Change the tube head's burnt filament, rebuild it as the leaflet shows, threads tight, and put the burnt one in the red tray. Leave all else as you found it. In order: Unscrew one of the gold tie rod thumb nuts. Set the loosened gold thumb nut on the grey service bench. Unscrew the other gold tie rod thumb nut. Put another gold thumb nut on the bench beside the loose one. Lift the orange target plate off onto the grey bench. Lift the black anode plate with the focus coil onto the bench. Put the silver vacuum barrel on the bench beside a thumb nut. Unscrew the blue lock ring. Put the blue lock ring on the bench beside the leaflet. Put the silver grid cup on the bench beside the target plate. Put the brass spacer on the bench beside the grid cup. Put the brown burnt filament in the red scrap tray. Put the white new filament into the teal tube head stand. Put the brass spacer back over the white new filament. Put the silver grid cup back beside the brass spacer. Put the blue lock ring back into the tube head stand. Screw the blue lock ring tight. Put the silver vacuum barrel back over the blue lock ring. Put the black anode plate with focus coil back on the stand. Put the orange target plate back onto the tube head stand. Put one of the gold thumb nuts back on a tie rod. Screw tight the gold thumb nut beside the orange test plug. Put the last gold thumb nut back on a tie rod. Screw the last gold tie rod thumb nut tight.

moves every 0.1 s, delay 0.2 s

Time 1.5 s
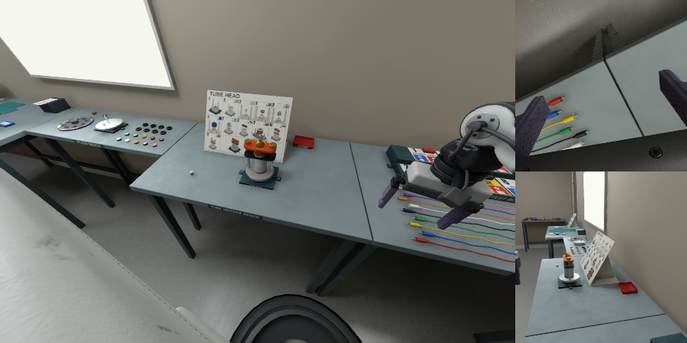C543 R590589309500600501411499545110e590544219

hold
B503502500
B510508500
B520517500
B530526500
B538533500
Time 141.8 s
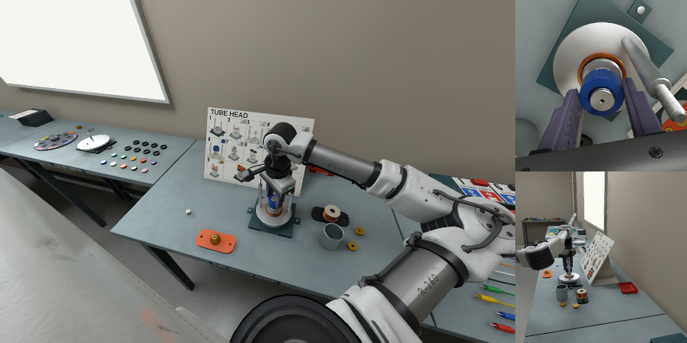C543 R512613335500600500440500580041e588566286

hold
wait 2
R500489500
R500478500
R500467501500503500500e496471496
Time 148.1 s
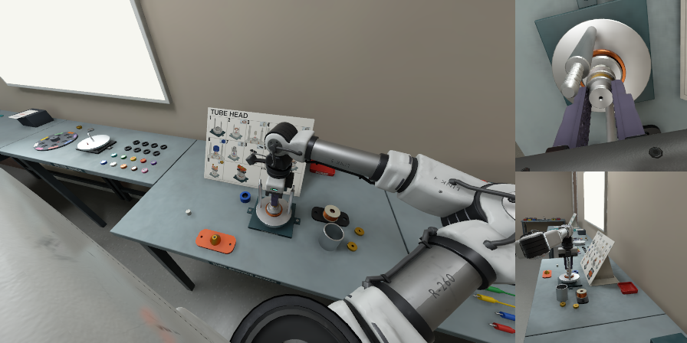C543 R513612336500600500523500597022e587554283

R481466484
R468471478
R456483476e482488523
R449500482e477503539
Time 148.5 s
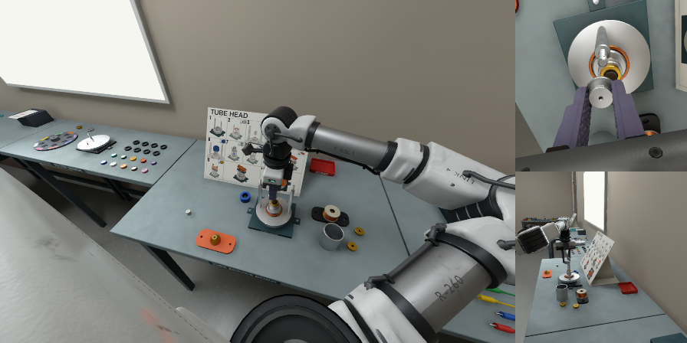C543 R510601333499600500523500597022e585549282

R448516491500500500500e473508545
R451530500
R456537507
R462543513
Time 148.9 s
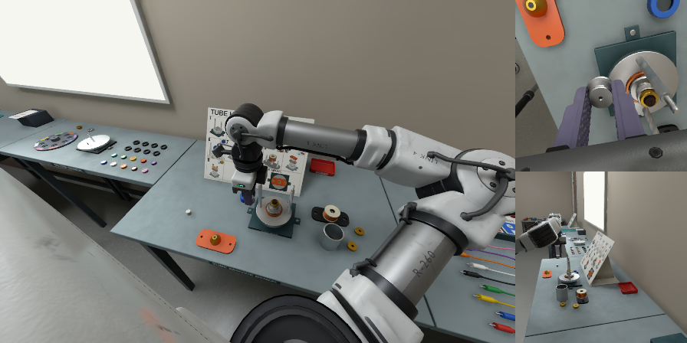C543 R491600325500600500522500597022e577547295

R467546517
R473549518
R479547516
R487540512
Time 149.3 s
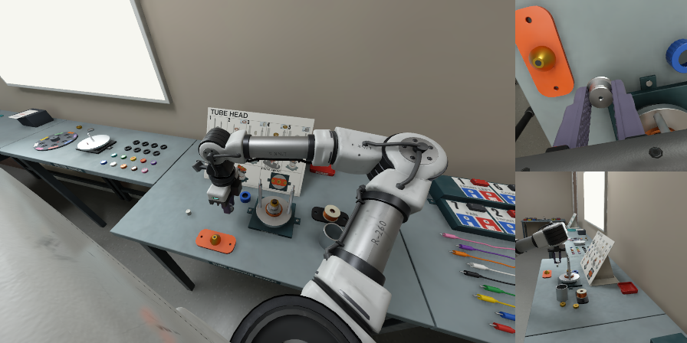C543 R474618329500600499523500597022e561553313

R494529507
R498518503
R499510501
hold
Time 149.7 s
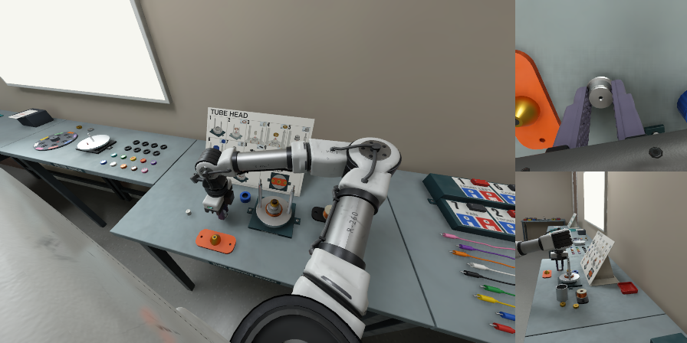C543 R469633333500600500523500597022e557559317

hold
R501501500500500500516
hold
hold
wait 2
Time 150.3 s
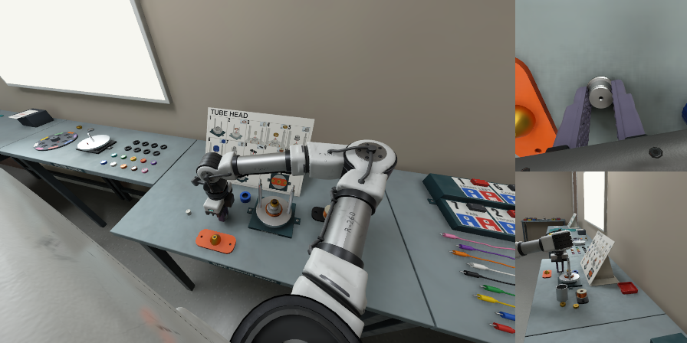C543 R469634333500600500523500597022e557559318

hold
R500499500
R500491500
R501480501
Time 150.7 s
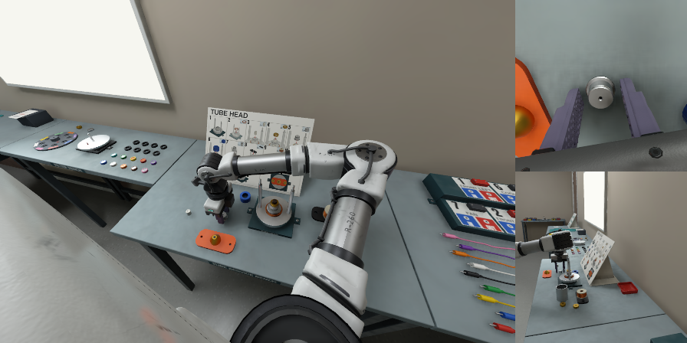C543 R469634333500600500523500597038e557559317

R508471504
R517468507
R530467511
R540466512
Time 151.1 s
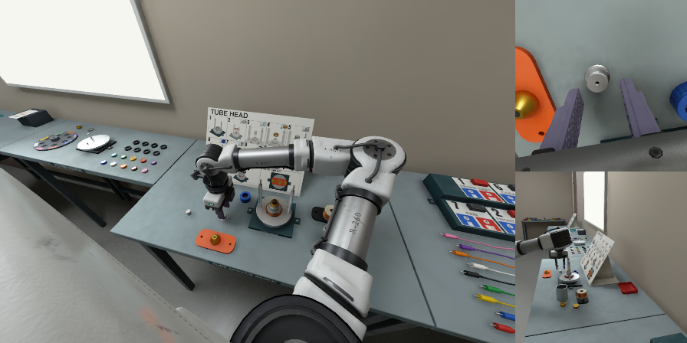C543 R471626334500600500523500597038e558556316

R548467510
R552470506
R554477501e534499461
R556484496e533504459
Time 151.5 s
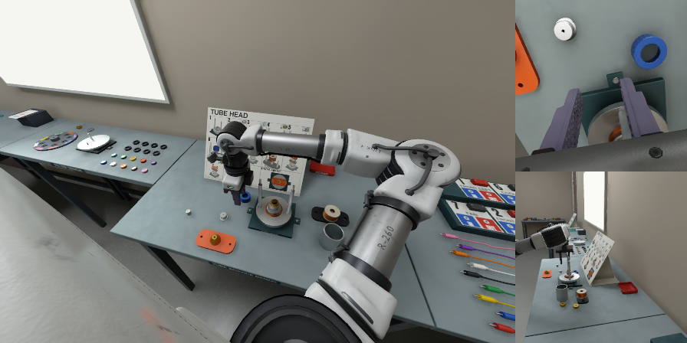C543 R487613339500600500523500597038e569551305

R551495491
R542506489
R526516492
R512523496
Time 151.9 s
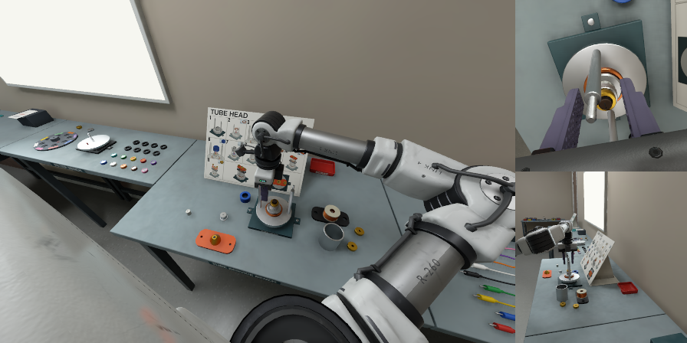C543 R508608338500600500523500597038e583552289

R503520499
R500514500
R500506500
hold
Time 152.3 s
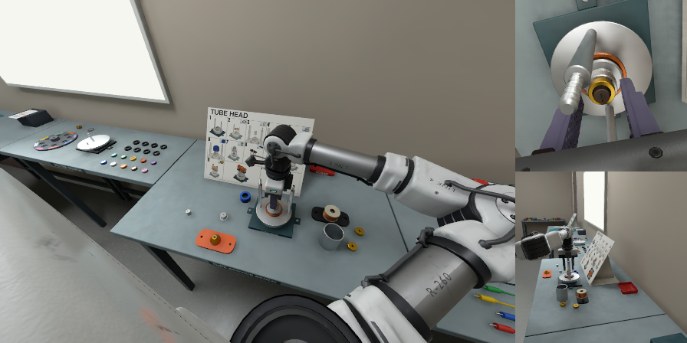C543 R513616336500600500522500597038e587557284

hold
hold
R500500500500500500482
hold
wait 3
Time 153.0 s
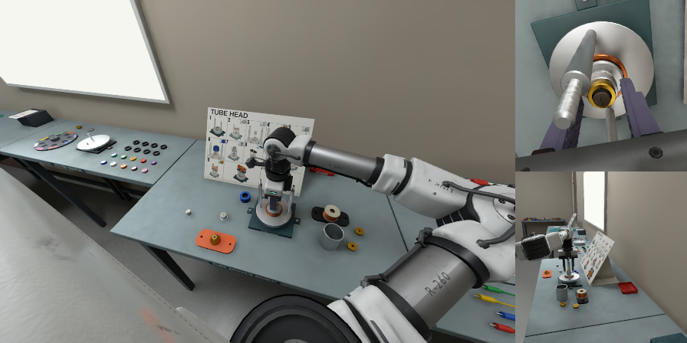C543 R513616336500600500523500597037e587557284

hold
R500497500500500500494
R500488500
R500478500
R499470499
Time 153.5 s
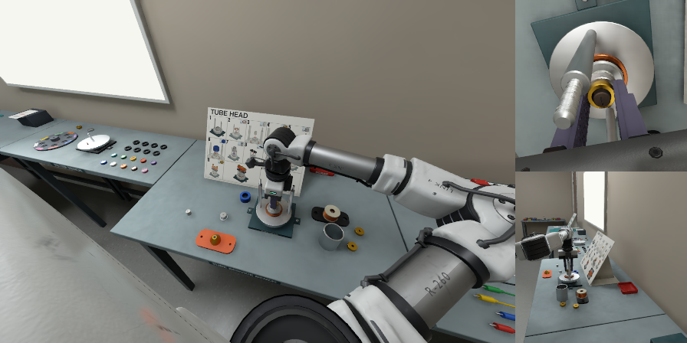C543 R513616336500600500522500597025e587556284

R496466494
R490464485
R483469477
R475480474
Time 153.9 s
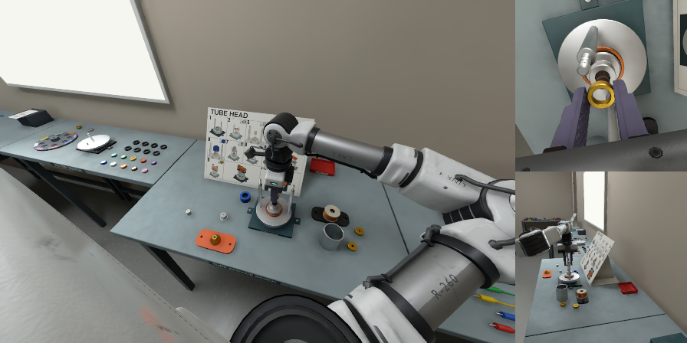C543 R512603334500600500523500597025e586550282

R468496477
R463513484e486501526
R461527493e483517540
R463537502e481523543
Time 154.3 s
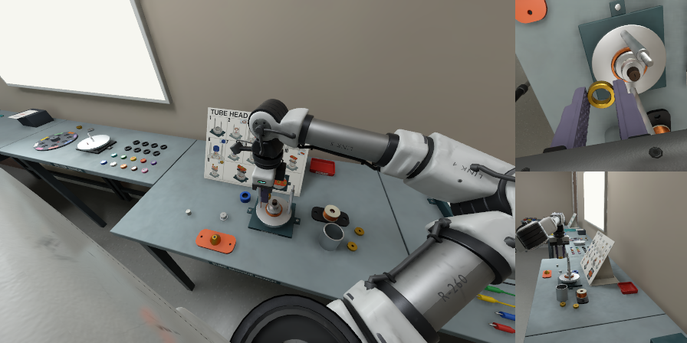C543 R503597326500600500523500597025e583545283

R467543509
R472546513
R477546515
R483546514
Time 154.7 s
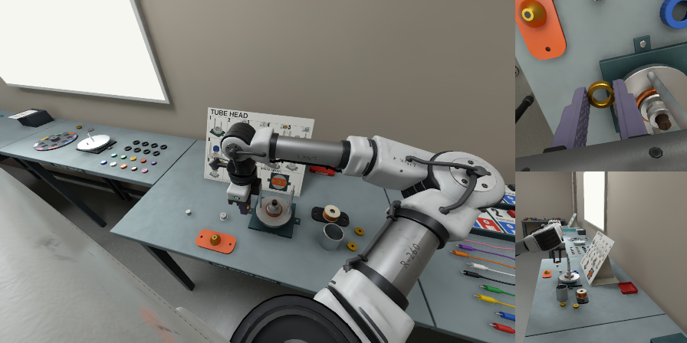C543 R487613325500600500523500597025e573553302

R488542512
R494533507
R498523503
R500514500
